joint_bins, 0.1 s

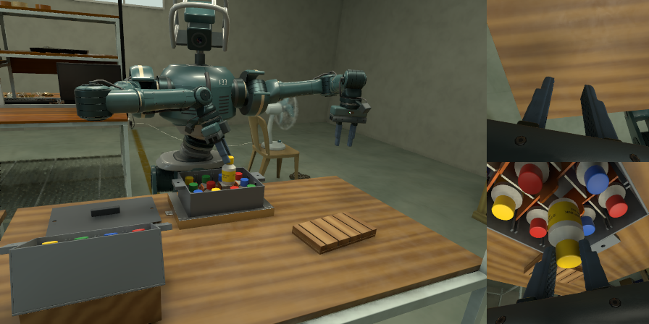R joints 92 27 -88 134 -108 73 50, 317 19 172, 24 39 -89, -86 51 -1, 27. L joints 131 78 -120 107 -79 98 7, 388 413 225, -1 0 -100, -35 -94 0, 33. Torso joints 410. Base. Camera 1243 -318 492, -87 37 -32, 37 93 6

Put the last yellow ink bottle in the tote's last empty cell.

120 128 119 127 113 124 130 48 137 127 116 129 129 124 128 76 131 128 128 128
